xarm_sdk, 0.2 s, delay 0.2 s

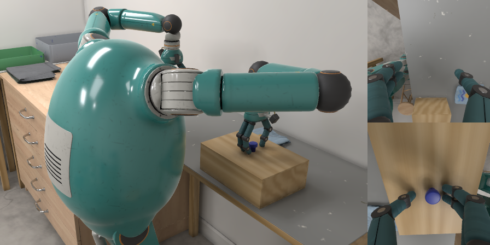R 349 -173 117, -1 0 -100, -100 2 1, 52, tips 0 -35 145, 12 34 147, -12 35 147. L 340 263 197, 0 0 -100, 100 -8 0, 105, tips 0 62 146, 12 -60 147, -12 -61 147. Base. Camera -504 -937 677, 55 73 -40, 80 -60 1
right.set_servo_cartesian([349.2, -173.1, 117.0, 179.7, 0.0, -90.9])
right.set_gripper_position(354)
right.move_thumb(0.0, -34.8, 145.3)
right.move_index(11.5, 34.4, 147.1)
right.move_middle(-11.5, 35.0, 147.0)
left.set_servo_cartesian([339.7, 262.8, 197.0, 179.9, -0.3, 85.4])
left.set_gripper_position(711)
left.move_thumb(0.0, 62.1, 145.9)
left.move_index(11.5, -60.2, 146.9)
left.move_middle(-11.5, -60.6, 146.9)
base.move(0.0, 0.0, 0.0)

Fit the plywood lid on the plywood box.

right.set_servo_cartesian([348.9, -173.9, 118.6, 179.8, 0.0, -90.9])
right.set_gripper_position(360)
right.move_thumb(0.0, -35.3, 145.3)
right.move_index(11.5, 35.3, 146.6)
right.move_middle(-11.5, 35.1, 146.9)
left.set_servo_cartesian([339.7, 262.7, 197.0, 179.9, -0.3, 85.4])
left.set_gripper_position(714)
left.move_thumb(0.0, 62.3, 145.8)
left.move_index(11.5, -61.2, 146.5)
left.move_middle(-11.5, -60.4, 146.8)
base.move(0.0, 0.1, 0.0)
